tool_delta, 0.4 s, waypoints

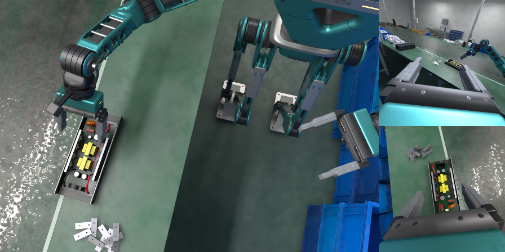R -263 893 203, -16 82 -55, -96 0 28, 94. L 266 731 124, -94 7 -32, -32 3 95, 94. Camera 1803, 1 97 23, 100 -1 0

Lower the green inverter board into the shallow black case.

done
